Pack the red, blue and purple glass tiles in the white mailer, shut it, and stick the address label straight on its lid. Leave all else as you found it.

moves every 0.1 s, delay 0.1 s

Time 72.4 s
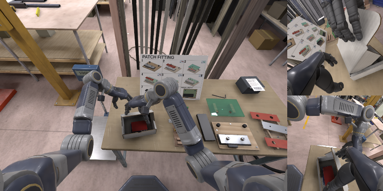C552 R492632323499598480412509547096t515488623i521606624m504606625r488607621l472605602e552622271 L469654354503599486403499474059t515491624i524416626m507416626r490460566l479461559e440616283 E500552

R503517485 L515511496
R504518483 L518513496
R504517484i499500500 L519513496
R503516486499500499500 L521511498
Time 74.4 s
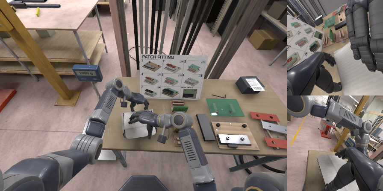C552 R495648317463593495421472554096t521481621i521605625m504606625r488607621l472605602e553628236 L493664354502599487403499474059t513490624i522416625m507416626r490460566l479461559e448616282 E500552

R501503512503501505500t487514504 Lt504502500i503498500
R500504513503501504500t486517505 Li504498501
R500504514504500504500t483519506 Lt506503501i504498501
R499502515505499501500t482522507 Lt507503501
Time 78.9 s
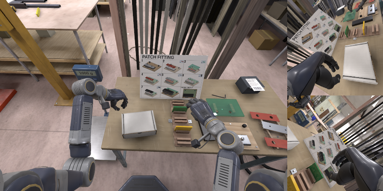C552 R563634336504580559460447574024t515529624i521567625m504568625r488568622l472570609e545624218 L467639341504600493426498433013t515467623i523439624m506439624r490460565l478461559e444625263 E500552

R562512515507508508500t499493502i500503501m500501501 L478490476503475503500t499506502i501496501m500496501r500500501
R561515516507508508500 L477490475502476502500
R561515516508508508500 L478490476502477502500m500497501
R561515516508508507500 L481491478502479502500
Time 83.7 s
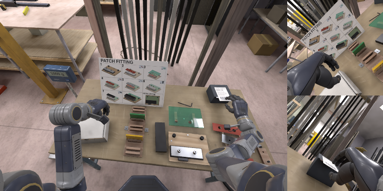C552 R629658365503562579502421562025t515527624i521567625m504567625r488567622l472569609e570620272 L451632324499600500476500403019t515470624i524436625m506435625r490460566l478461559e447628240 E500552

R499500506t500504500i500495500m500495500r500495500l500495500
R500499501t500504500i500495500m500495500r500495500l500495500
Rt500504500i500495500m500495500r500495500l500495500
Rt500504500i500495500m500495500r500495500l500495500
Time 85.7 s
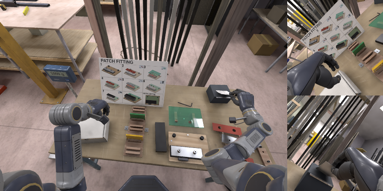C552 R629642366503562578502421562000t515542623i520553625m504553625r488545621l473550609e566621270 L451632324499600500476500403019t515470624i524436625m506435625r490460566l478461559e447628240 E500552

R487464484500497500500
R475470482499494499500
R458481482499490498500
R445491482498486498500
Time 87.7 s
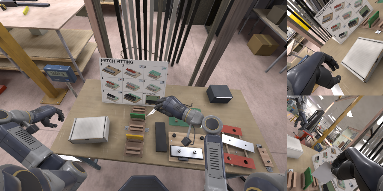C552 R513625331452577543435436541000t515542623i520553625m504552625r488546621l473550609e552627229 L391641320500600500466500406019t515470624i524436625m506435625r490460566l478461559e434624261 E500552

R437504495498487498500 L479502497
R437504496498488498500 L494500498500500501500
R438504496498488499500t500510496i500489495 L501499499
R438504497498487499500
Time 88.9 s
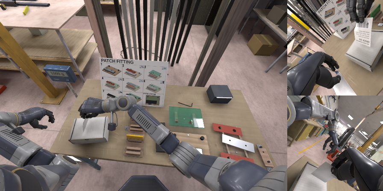C552 R427632324446584503416446503000t515542623i520552625m504552625r488546621l473550609e535617276 L381642319500600500464500407019t515470624i524436625m506435625r490460566l478461559e429622264 E500552

R480499499
R495498500
hold
hold
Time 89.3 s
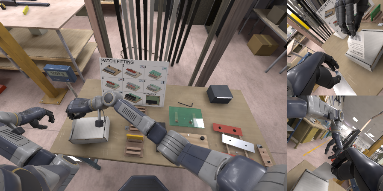C552 R417633323448585498415448497000t515542623i520552625m504552625r488546621l473550609e527611282 L381642319500600500464500407019t515470624i524436625m506435625r490460566l478461559e429622264 E500552

hold
hold
R502504499500500501500 L503501500
R503509499 L506503500
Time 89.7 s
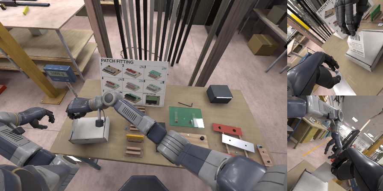C552 R417632324447585498415447497000t515542623i520552625m504552625r488546621l473550609e527611282 L381642319500600500464500407019t515470624i524436625m506435625r490460566l478461559e429622264 E500552

R504510499500500501500 L508504500
R505509499500500503500 L509505500
R515512500500500507500 L515507500
R524513500500500511500 L521509501
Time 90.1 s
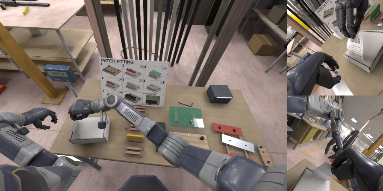C552 R418637324445584498417445497000t515541623i520552625m504552625r488546621l473550609e528613280 L384644320500600500464500407019t515470624i524436625m506435625r490460566l478461559e431623263 E500552

R528515500500500514500 L528510501
R527518499500499514500 L534510501
R523522500500499513500 L537511501
R519523500500500511500 L538511501
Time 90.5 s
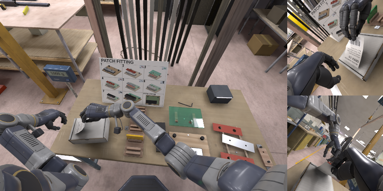C552 R428644324430572498428430497000t515541623i520552625m504552625r488546621l473550609e534619273 L395649321500600500464500407019t515470624i524436625m506435625r490460566l478461559e439626256 E500552

R513523499500500509500 L537511502
R508520499500500507500 L533511502
R504511500500500504500 L523511500
L514512499
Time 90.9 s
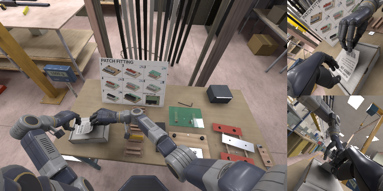C552 R433653324421561497439420498000t515541623i520552625m504552625r488546621l473550609e533619272 L411654322500600500464500407019t515470624i524436625m506435625r490460566l478461559e447628246 E500552

R501501499 L507513499
Rt501508497i500493497m500496497 L502512500
Rt500503499i500498499m500499499 L500508499
R500499499t500499500i500501500m500501500r500501500l500501500 Li500498501
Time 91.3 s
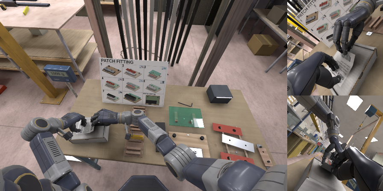C552 R434654325420560498440420497000t515541623i521551625m504552625r487547621l473550609e532619273 L414659323500600500464500407018t515470624i524438625m506436625r490460566l478461559e449628243 E500552

Rt500498500i500503500m500502500r500502500l500503500 Li500497501
Rt500497500i500504500m500503500r500504500l500504500
Rt500496500i500505500m500505500r500504500l500505500 Li500496501
Rt500492500i500508500m500509500r500510500l499513500
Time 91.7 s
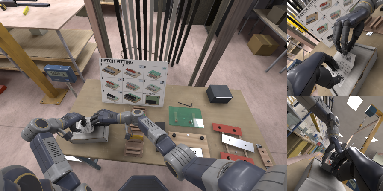C552 R433654325420560497440420498001t515538624i521554625m504554625r487549621l473552609e532619273 L414659323500600501464501407018t515470624i524438625m506436625r490460566l478461559e448628243 E500552

Rt500491500l500512500 Li500495502
Rt501491500i500505500r500509500 Li500495502
Rt501493501i500503501r500507501 Li500494502
hold
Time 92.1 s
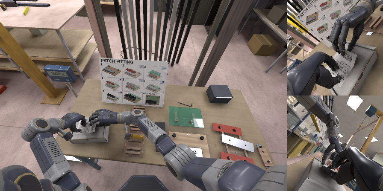C552 R433654325420560497440420498019t514528624i521562625m504563625r487559621l472564609e532619273 L414659323500600501464501407018t515470624i523438625m506436625r490460566l478461559e448628243 E500552

Rt501498500l500501500 Lm500500501
Rt501500500 Li500493502
Rt501502500
R501499500t501496500i500506500m500506501r500506500l500506500
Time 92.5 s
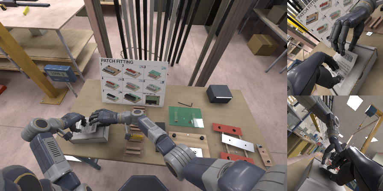C552 R433654325420560497440420498024t515524624i521563626m504563625r487564622l473566609e532619273 L414659323500600501464501407018t515470624i523438625m506436625r490460566l478461559e448628243 E500552

R505500500 Li501493501
R510500500t501495499m500505500 Li501493501
R513499500 Li501493501
R515499501
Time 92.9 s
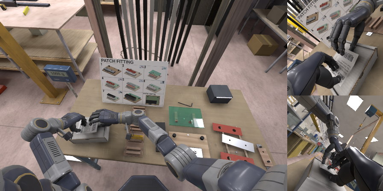C552 R435654325420560497440420497032t514522624i521569626m504569626r487569622l472571609e533619273 L415659323501600501464501407020t515470624i524435625m506436625r490460566l478461559e449628243 E500552

R515499501t502499500
R516497501t501496500i500505500m500505500r500505500l500505500 L499504498i500499501m500499500
R519490501t500493501i500510500m500510501r500510500l500510500 L499497498i500500501
R525481501t499498501i500506500m500506501r500506500l500506500 L502490499
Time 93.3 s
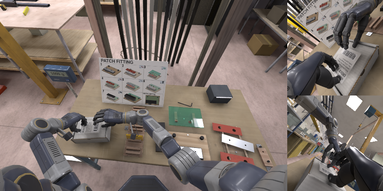C552 R441654325420560497440420498036t516520624i521570626m504570625r487570622l472572609e536621270 L414659323500600501464501407021t515470624i524432626m506436626r490460566l478461559e448628243 E500552

R530473501t499492500i500510500m500511500r500511500l500510500 L518490500i500503499
R533466498i500507500 L533496500i499504499
R534460486t500494500l500507500 L525506500
R530460475 L508513499
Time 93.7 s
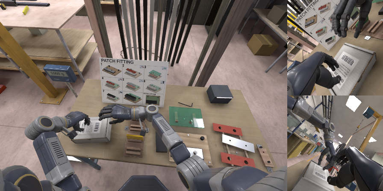C552 R454643325420560498440420498055t515512624i521582626m504582626r487583622l472585610e545625263 L422656322500600500464500407021t515470624i524434626m506435626r490460566l478461559e450628239 E500552

R517475481 L500511499
R504491494 L498504499
R499499501 L498497499
R499500501 L502490499
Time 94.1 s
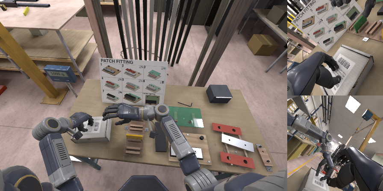C552 R462632319420560498440420498060t515509625i521584626m504584625r487585622l472587610e548627255 L423659324500600501464501407020t515470624i523436626m506436625r490460566l478461559e450628238 E500552

L520489501
L536495501
L526506499
L508514499
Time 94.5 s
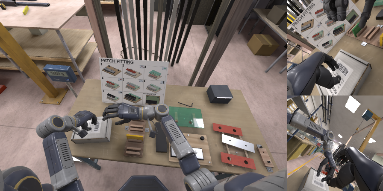C552 R462632319420560497440420498060t515510625i521584626m504584625r487585622l472587610e549627255 L432656323500600500464500407020t515470624i523435626m506435625r490460566l478461559e451627234 E500552

L500511500
hold
hold
Li501498500
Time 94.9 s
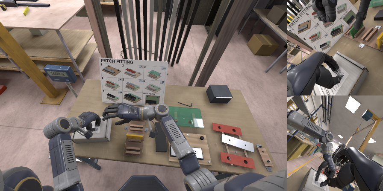C552 R462632319420560497440420498060t515510625i521584626m504584625r487585622l472587610e548627255 L434659324500600501464501407018t515470624i523437625m506436625r490460566l478461559e451627233 E500552

hold
hold
L499492498t500510500i501488501m500489501
L497479498t500519500i501479501m500479501
L488467497t500515500i500484500m500484500
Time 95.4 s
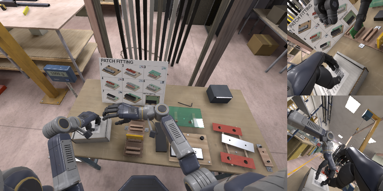C552 R462632319420560497440420498060t515510625i521584626m504584625r487585622l472587610e548627255 L433657324500600500464500407029t515475624i524431626m506431626r490460566l478461559e451627233 E500552

L478465494t500508500i499493500m500493500
L467471491i499501500
L459478490m500502500
L457482490
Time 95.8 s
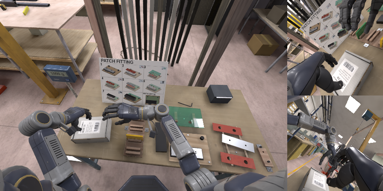C552 R462632319420560497440420498060t515510625i521584626m504584625r487585622l472587610e548627255 L422643321500600500464500407051t515486624i524420626m506420626r490460566l478461559e449628241 E500552

L458483490
L462485491
L469488492
L483492495
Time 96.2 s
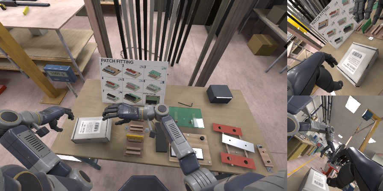C552 R462632319420560497440420498060t515510625i521584626m504584625r487585622l472587610e549627255 L404637317500600500464500407051t515486624i524421626m506420626r490460566l478461559e442627253 E500552

hold
hold
L502500499
hold
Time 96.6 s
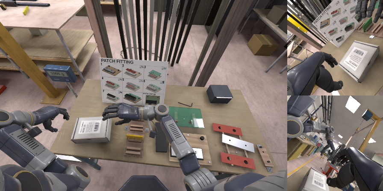C552 R462632319420560497440420498060t515510625i521584626m504584625r487585622l472587610e549627255 L401635316500600500464500407051t515486624i524421626m506420626r490460566l478461559e439626257 E500552

hold
hold
hold
hold
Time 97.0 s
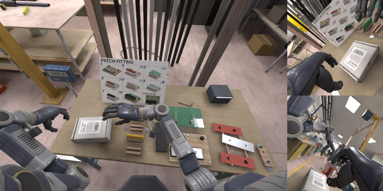C552 R462632319420560497440420498060t515510625i521584626m504584625r487585622l472587610e549627255 L401635316500600500464500407051t515486624i524421626m506420626r490460566l478461559e439626256 E500552

hold
hold
hold
hold
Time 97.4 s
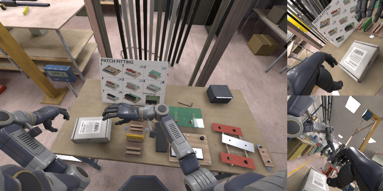C552 R462632319420560497440420498060t515510625i521584626m504584625r487585622l472587610e549627255 L401635316500600500464500407051t515486624i524421626m506420626r490460566l478461559e439626256 E500552

done
